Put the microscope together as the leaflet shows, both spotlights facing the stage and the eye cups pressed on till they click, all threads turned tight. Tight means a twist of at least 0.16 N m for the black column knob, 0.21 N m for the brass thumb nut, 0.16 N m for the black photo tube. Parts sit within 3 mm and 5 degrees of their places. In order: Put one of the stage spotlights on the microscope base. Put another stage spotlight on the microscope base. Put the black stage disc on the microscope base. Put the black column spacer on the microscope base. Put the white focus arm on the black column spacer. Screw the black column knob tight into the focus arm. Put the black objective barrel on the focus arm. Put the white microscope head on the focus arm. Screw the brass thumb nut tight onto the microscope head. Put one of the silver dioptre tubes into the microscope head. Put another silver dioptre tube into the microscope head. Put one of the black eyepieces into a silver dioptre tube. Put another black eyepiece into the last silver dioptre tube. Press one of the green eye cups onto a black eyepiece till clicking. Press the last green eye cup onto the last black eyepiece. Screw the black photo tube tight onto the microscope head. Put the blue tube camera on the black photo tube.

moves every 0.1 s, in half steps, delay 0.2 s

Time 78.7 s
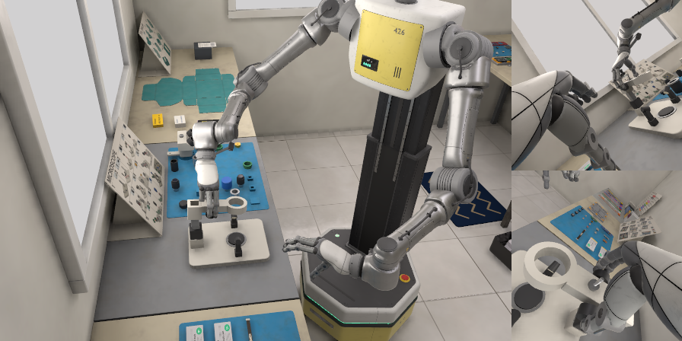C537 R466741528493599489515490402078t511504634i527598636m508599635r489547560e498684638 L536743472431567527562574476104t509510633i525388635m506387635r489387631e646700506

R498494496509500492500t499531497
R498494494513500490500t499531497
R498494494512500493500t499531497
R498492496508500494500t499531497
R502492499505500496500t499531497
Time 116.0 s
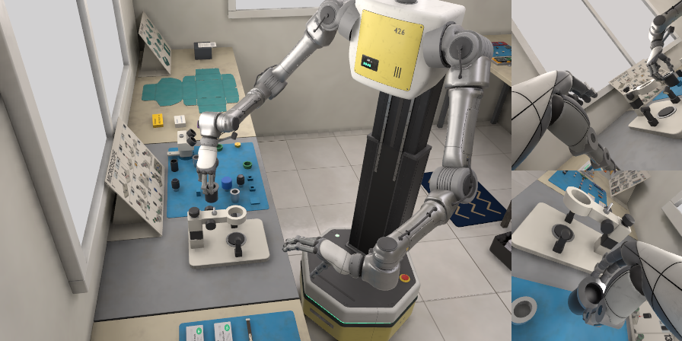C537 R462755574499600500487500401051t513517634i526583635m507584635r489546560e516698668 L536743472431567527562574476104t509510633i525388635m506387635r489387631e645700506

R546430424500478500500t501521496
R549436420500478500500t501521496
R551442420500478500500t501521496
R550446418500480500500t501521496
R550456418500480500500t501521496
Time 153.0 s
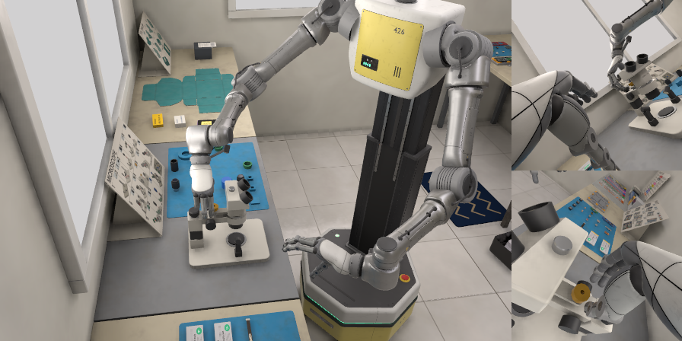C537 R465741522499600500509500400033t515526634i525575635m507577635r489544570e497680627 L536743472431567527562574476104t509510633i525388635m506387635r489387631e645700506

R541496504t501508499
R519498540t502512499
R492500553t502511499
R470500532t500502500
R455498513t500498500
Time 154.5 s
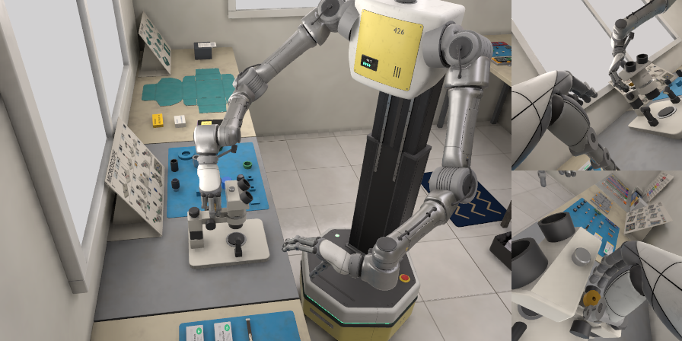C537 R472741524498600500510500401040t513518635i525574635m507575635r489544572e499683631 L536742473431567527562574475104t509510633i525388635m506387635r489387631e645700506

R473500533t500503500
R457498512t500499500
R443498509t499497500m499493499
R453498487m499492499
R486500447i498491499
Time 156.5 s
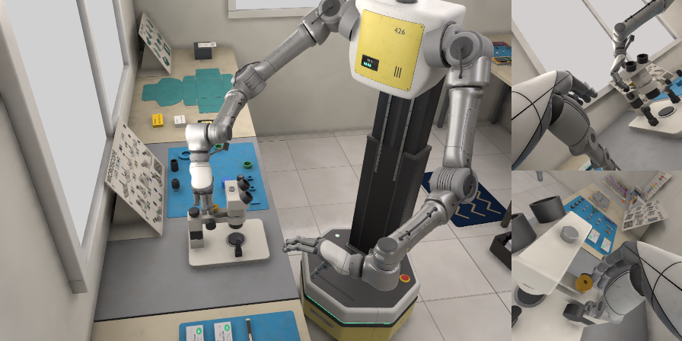C537 R464742523499600500510500401030t515527634i526574635m507573635r489544572e497680626 L536743472431567527562574476104t509510633i525388635m506387635r489387631e645700506

R552498500i500501500
R541498504t501507500i500501500
R518498538t502511499
R492500551t502510499
R471500534t500502499
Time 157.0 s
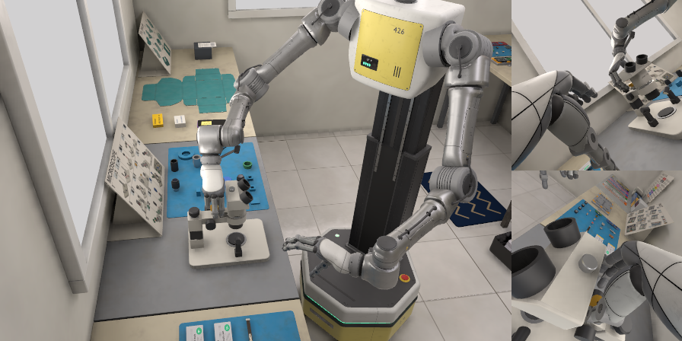C537 R473741524498600500510500401037t514521635i526574635m507574636r489544572e499683631 L536743473431567527562574475104t509510633i525388635m506387635r489387631e645700506

R471498504t500499500m500498499
R484498483t500497500m499494498
R496498480m499493497
R502498490m499497499
Rm500499500
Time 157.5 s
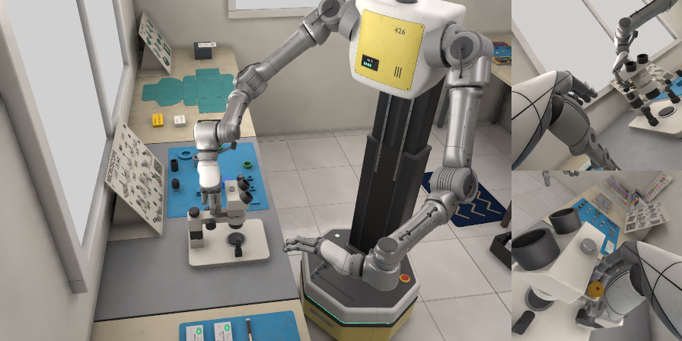C537 R469742528498600500510500401032t515528634i526575635m507576636r489544572e497683634 L536743472431567527562574476104t509510633i525388635m506387635r489387631e645700506

Rm500501501
hold
R499498509
R498498520
R485498526
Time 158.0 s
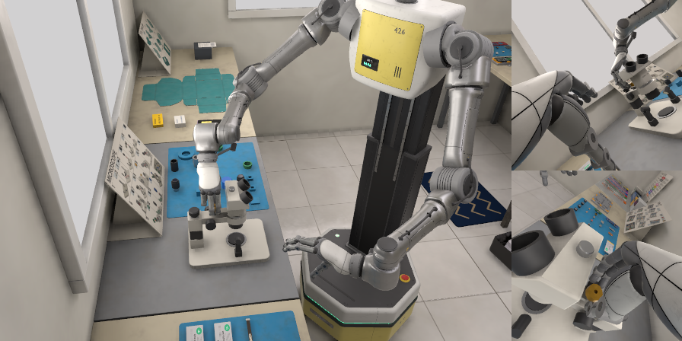C537 R469742527498600500510500400032t515527634i526575635m507574635r489544572e498683634 L536743472431567527562574476104t509510633i525388635m506387635r489387631e645700506

R461498521
R462498492
R488500446i498490498
R521500443i498491499
R539496485i500498500
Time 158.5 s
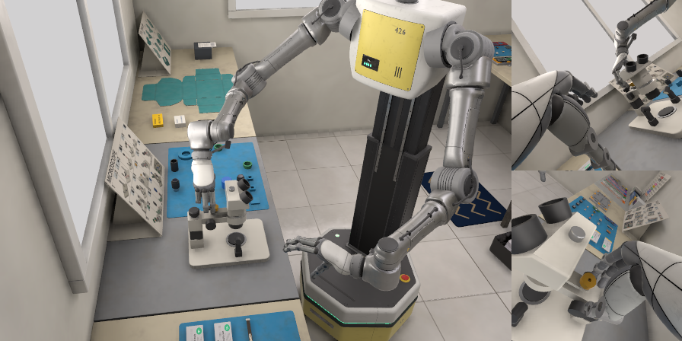C537 R463741529498600500510500401035t515527634i527580636m507575636r489544572e496681633 L536743472430567527562574476104t509510633i525388635m506387635r489387631e646700506

R546496511i500501501
R552498500t501504500
R541498504t501508500
R519498540t502511499e496504541
R490500554t502511499
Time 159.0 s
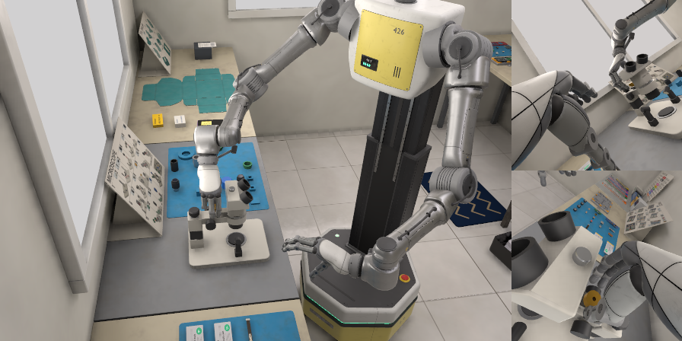C537 R471742524498600500510500400040t513518635i525574636m507575636r489544572e498683630 L536743473431567527562574475104t509510633i525388635m506387635r489387631e646700506

R470500532t500502500
R457500512t500499500
R445498508t499497500m500493498
R456498488m500492498
R486500447i498491498m500497499
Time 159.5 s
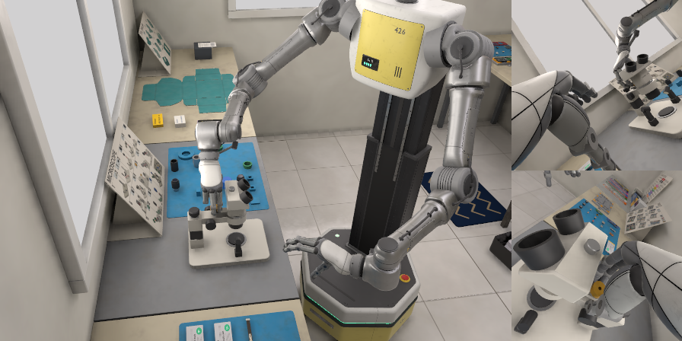C537 R469742530498600499511500401033t515529634i526577636m507580637r489544572e497682636 L536743472430567527562574476104t509510633i525388635m506387635r489387631e645700506

R521500443i499493498m500501500
R539496485i500499499
R546496511i500501500
R552498500
R541498504t501508499
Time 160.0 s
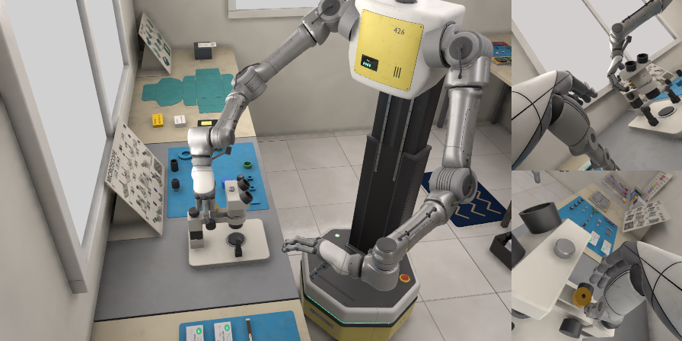C537 R467742524498600500510501400036t514522635i525573635m507575635r489544572e497681630 L536743472431567527562574476104t509510633i525388635m506387635r489387631e645700506

R517498540t502511499
R490500554t502510498
R470498532t500502500
R457498512t500499501
R445498508t499497501m499493499
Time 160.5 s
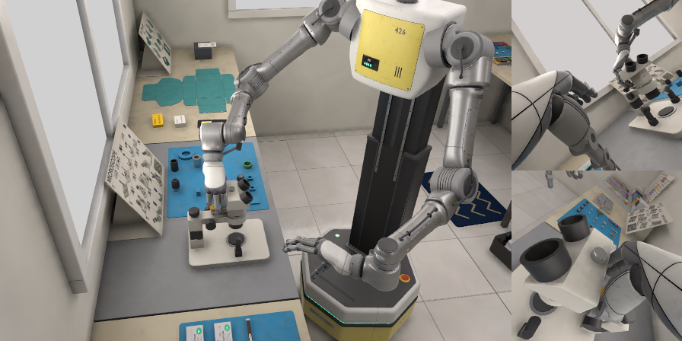C537 R473742529498600500510500401031t515528634i525574635m507577636r489544572e498684637 L536743472430567527562575476104t509510633i525388635m506387635r489387631e645700506

R456500488m499492498
R486500447i498491499
R521498443i499493500m500501500
R539496485i500499500m500502501
R546498511
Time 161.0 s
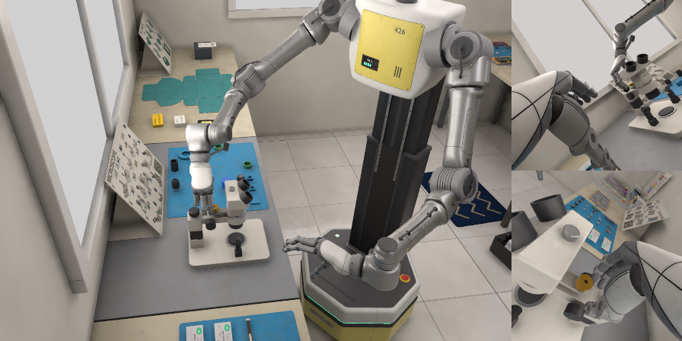C537 R463742526499600500510500401031t515527634i525575635m507573635r489544572e496680629 L536743472431567527562574476104t509510633i525388635m506387635r489387631e645700506

R551498498t501504499
R539496505t501508499
R517496540t502512498
R490500554t502511498
R470500532t500502500
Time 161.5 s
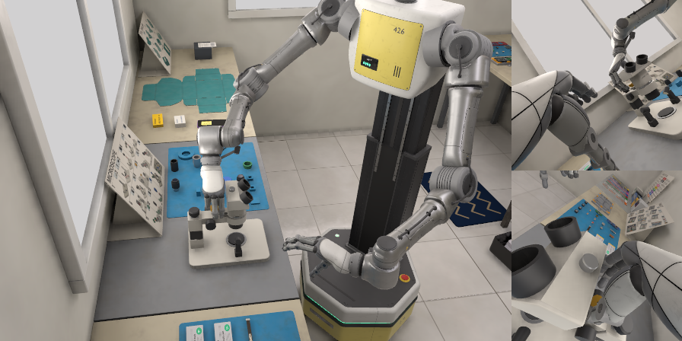C537 R473742525498600500510500401034t514524634i525574635m507575636r489544572e498683634 L536743472431567527562574476104t509510633i525388635m506387635r489387631e645700506

R471498504t500498501
R485498485m499493498
R498500481502496499500m500493498
R502498488500486500500t500499500
R501496497500476500500m501500500
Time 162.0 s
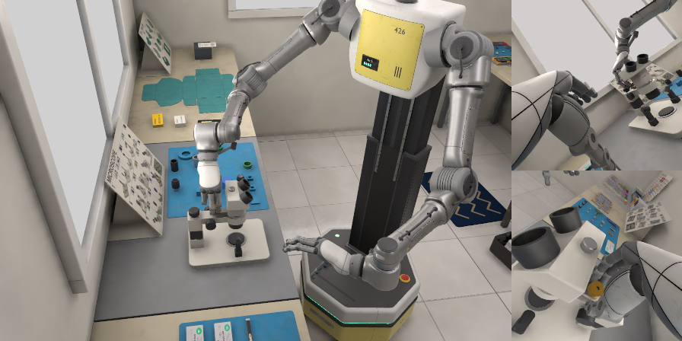C537 R469742528498600500511500401031t515527634i526575635m507575635r489544572e497682633 L536743472431567527562574476104t509510633i525388635m506387635r489387631e645700506

R501496502500470500500m500501500
R501496502500468500500
R503498501500470500500
R503496501500474500500
R501496502502476499500
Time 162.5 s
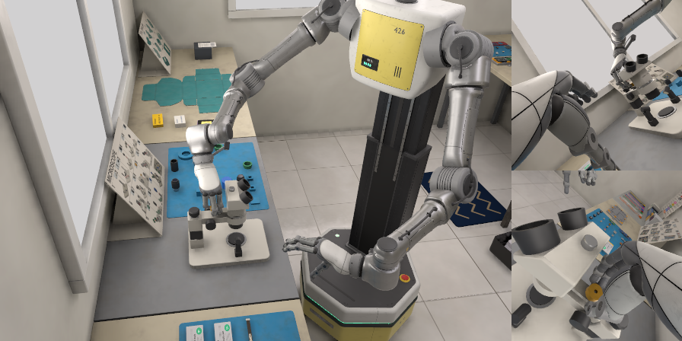C537 R469742527498600500534500406031t515527634i525574635m507574635r489544572e494677628 L536743472431567527562574476104t509510633i525388635m506387635r489387631e645700506

R501496502502484499500
R503498501500492500500
hold
hold
hold
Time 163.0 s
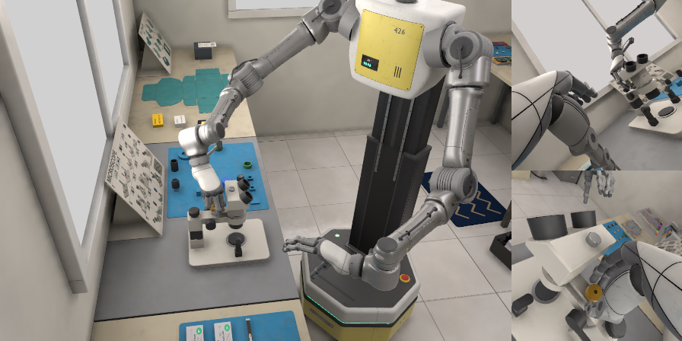C537 R469742527498600500548501412031t515527634i525574635m507574635r489544572e494675624 L536743472431567527562574476104t509510633i525388635m506387635r489387631e645700506

hold
R502496504t501504500i500497500m500497500
R502496504500502500500t501505500i500496500m500496500
Rt501505500i500496500m500496500
Rt501504500i500496500m500496500
Rt500499500i500496500m500496500
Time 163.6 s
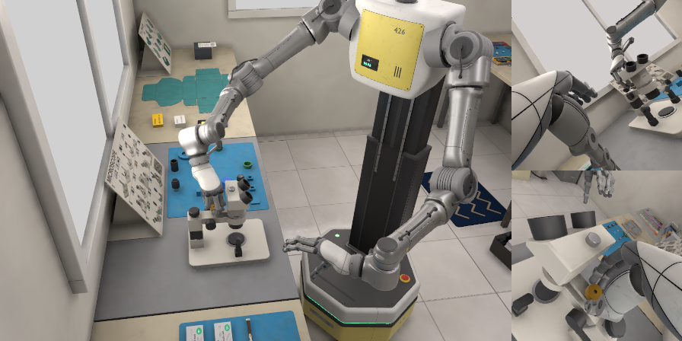C537 R469742527498600500547501412024t515530634i525571635m507571635r489544572e493675625 L536743472431567527562574476104t509510633i525388635m506387635r489387631e645700506

Ri500495500m500501500
R501500502t501513497i499496499m500495498r500500499
Rt503527492i498491497m499490496r500500497
Rt503531489i498488496m499487495
Rt502525491i499489496m499490496r500500497
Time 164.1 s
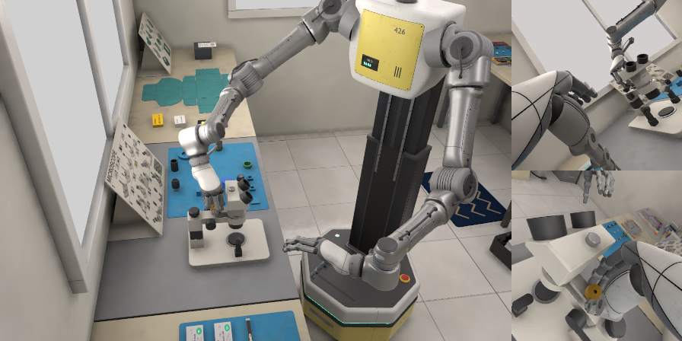C537 R469742527499600500547501412020t516532634i525569635m507569635r489544570e494675625 L536743472431567527562574476104t509510633i525388635m506387635r489387631e645700506

R503498501t502526491i498487496m500488496r500500497
Rt502526490m500488495r500500497
Rt502526490i498486495r500500497
Rt502527490m500488495r500501497
Rt502528489r500501497
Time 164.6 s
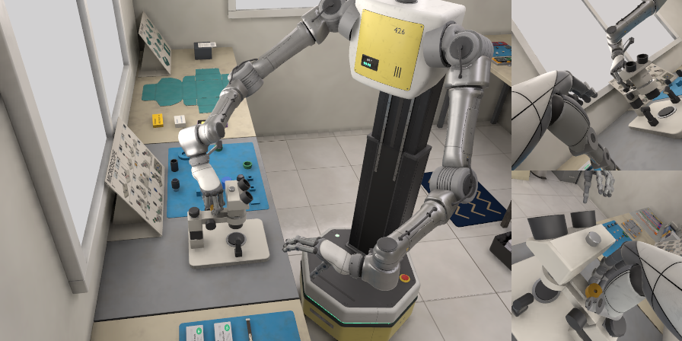C537 R469742527499600500547501412019t516533634i526569635m506568635r489544566e494675625 L536743472431567527562574476104t509510633i525388635m506387635r489387631e645700506

Rt503531488i497485495m500486494r500501497
Rt503533486i497484494m499485493r500501497
Rt503533486
R503498501500502500500t503533486r500501498
R503498501500514500500t503533486
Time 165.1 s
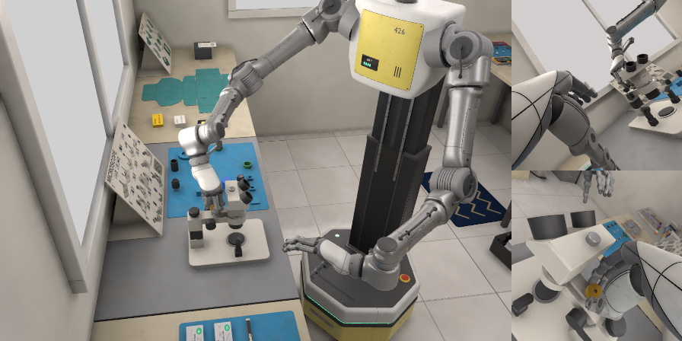C537 R469742527498600500547501412018t516533634i526568635m506568635r489546561e494675625 L536743472431567527562574476104t509510633i525388635m506387635r489387631e645700506

R503498501500528500500t503533486m500486494
R503498501500534500500t503532486
R503498501498536501500t503532486
R503498501498536501500t503532486
R503498501498536501500t503532486
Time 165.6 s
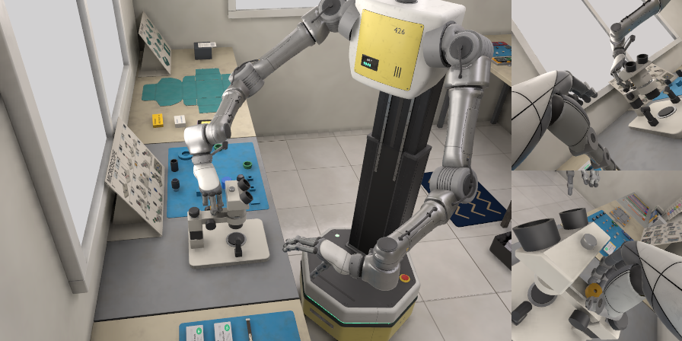C537 R469742527499600501529501404018t516534634i527568635m506568634r489546560e494677629 L536743472431567527562574476104t509510633i525388635m506387635r489387631e645700506

R504498500498538501500t503532487e512520512
R504496500498538501500t503532487
R503498501498538501500t503533486
R502498499500536500500t503533487
R502498499500536500500t503533487
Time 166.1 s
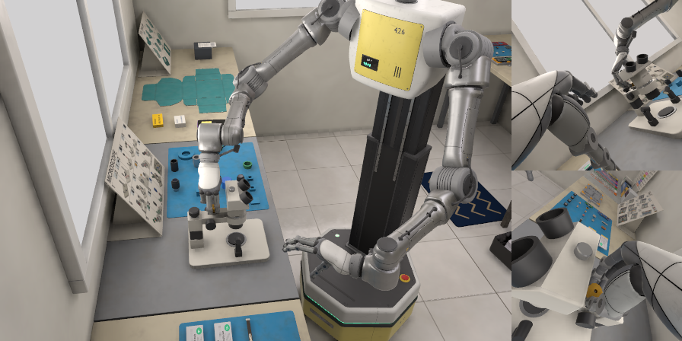C537 R469742527499600500492500400018t516533634i527567635m506568635r489546560e499684635 L536743472431567527562574476104t509510633i525388635m506387635r489387631e645700506

R503498501498538501500t503533487
R503498501498538501500t503533486
R502498499499536503500t503533486
R500498500501524502500t503533486
Rt503533486
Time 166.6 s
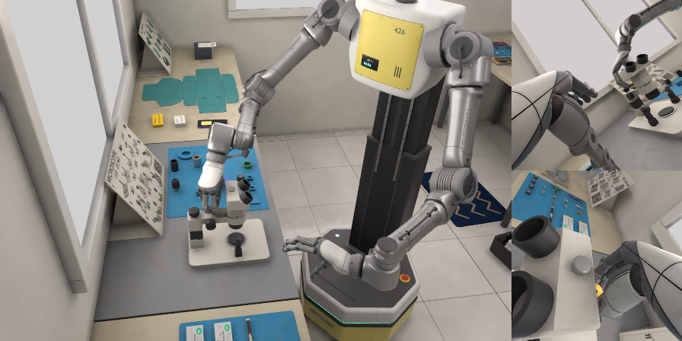C537 R469742527499600500463499407018t516533634i527567635m506568635r489546560e505691635 L536743472431567527562574476104t509510633i525388635m506387635r489387631e645700506

Rt503533486m500485493
Rt503533486
Rt502526490i497489496m500488495
R501496502t500509498i499496499m499496499
Rt500499500i500501500m499500500
R501496502m499500500
Ri500501500m500501500
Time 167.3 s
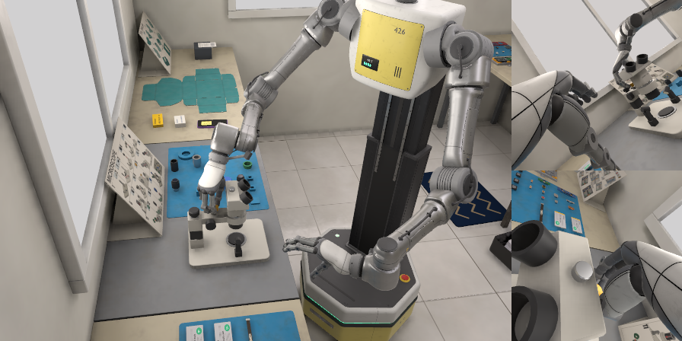C537 R469742527499600500457500410020t515532634i527567635m507569635r489546560e507693634 L536743472431567527562574476104t509510633i525388635m506387635r489387631e645700506

R503496501t500500499i500501500
R503496501500498500500t500498500i500503500m500503500
R501496502500488500500t499494500i499507500m500507500r500499503
R501498502500476500500t499494500r500498506
R499498503500468500500t499496500m500504500r500497507
R499498503500464500500t500499500m501500500r500498507
